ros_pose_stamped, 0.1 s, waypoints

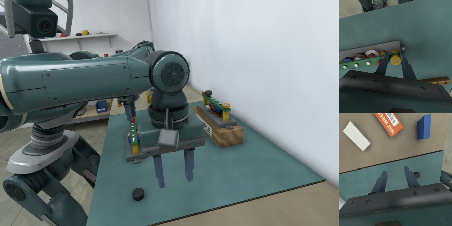R 534 -305 127, 0 0 -100, -93 -37 0, 46. L 282 109 84, 0 0 -100, 4 100 0, 35. Base. Camera 593 -595 384, -18 91 -37, 98 16 -8
right_pose: {position: {x: 0.5339, y: -0.3047, z: 0.1273}, orientation: {x: -0.829, y: 0.560, z: -0.001, w: 0.000}}
right_gripper: {position: 0.0460}
left_pose: {position: {x: 0.2819, y: 0.1086, z: 0.0840}, orientation: {x: -0.018, y: -1.000, z: -0.001, w: 0.001}}
left_gripper: {position: 0.0347}
base: {forward: 0.0000, left: 0.0000, turn_left: 0.000}

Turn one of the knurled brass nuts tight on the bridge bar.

right_pose: {position: {x: 0.5341, y: -0.3044, z: 0.1273}, orientation: {x: -0.829, y: 0.559, z: -0.001, w: 0.000}}
left_pose: {position: {x: 0.2821, y: 0.1081, z: 0.0847}, orientation: {x: 0.406, y: -0.914, z: -0.001, w: -0.001}}
